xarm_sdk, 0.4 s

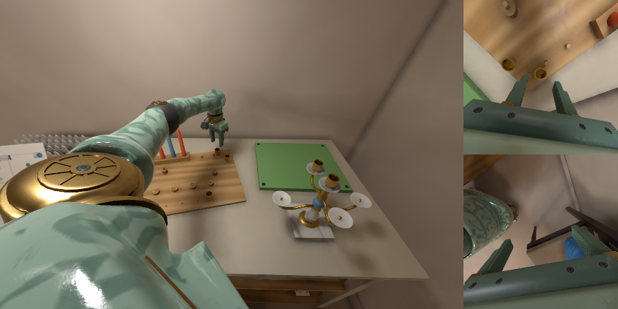R 304 -399 772, 0 0 -100, 58 -82 0, 110. L 487 619 896, -1 -1 -100, -16 99 0, 47. Base. Head 50 41. Camera 118 65 1390, 48 58 -66, 77 -64 0
right.set_servo_cartesian([304.0, -399.0, 771.5, 180.0, -0.1, 35.4])
right.set_gripper_position(850)
left.set_servo_cartesian([487.2, 618.7, 896.3, -179.7, -0.5, -170.7])
left.set_gripper_position(360)
base.move(0.0, 0.0, 0.0)
head.move(50.1, 41.1)

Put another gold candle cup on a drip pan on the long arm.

right.set_servo_cartesian([303.9, -399.1, 771.6, 180.0, -0.1, 35.4])
left.set_servo_cartesian([487.4, 619.0, 879.4, -179.9, -0.5, -170.8])
base.move(0.1, 0.0, 0.0)
